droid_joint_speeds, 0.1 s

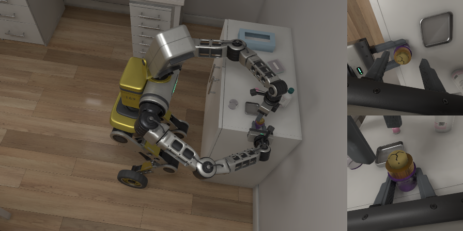R joints 72 21 -79 59 -41 58 -81, 547 37 16, -7 92 -39, 100 8 0, 38. L joints 98 10 -86 60 95 -99 -150, 536 46 97, -1 0 -100, 35 94 -1, 58. Torso joints 261. Base. Camera 235 -791 1289, -7 51 -86, 97 25 7

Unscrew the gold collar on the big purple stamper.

[0.00, -0.01, 0.00, -0.01, 0.00, 0.00, 0.00, 1.00, -0.02, -0.09, 0.02, -0.16, -0.05, -0.01, -0.54, 0.47, 0.001, 0.000, 0.000, 0.00]
